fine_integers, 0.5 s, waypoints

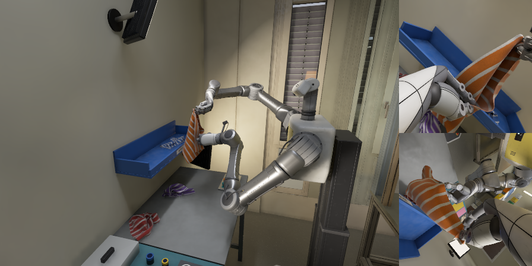R 658 -59 601, 63 75 -23, -72 44 -54, 0, tips 19 55 132, 25 68 135, 7 58 137, -11 57 132. L 626 -54 433, 56 -79 -25, -80 -59 7, 0, tips 17 -42 135, 28 -52 135, 6 -54 136, -11 -52 131. Base. Camera 216 1178 831, 31 -91 -28, -95 -32 -1
65752,-5876,60131,-12046,13421,1996,0,1933,5452,13244,2472,6780,13536,698,5773,13656,-1139,5665,13155,62649,-5438,43331,18970,-8935,14195,0,1708,-4211,13493,2811,-5171,13498,580,-5358,13645,-1119,-5163,13140,0,0,0

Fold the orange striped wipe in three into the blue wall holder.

65912,-5563,60666,-9066,14497,3287,0,2004,7002,12549,2349,5652,13180,629,4874,13172,-1140,5661,13157,62811,-4857,43889,19041,-9016,14175,0,1964,-6568,12533,2161,-3946,12953,557,-4525,13218,-1120,-5156,13140,13,0,-1
